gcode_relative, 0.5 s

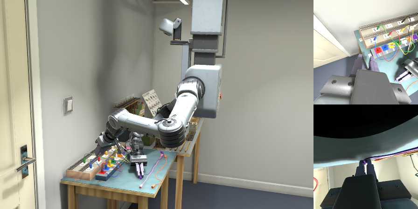R 303 161 18, -37 76 -53, -90 -44 0, 10. L 467 339 197, 56 -32 -77, -49 -87 0, 22. Base. Camera -160 1652 735, 24 -95 -20, -97 -25 3

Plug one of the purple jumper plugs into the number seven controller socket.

T1 G91 G1 X0.6 Y-1.2 Z22.7 A-0.4 B0.4 C-0.5 S0.4
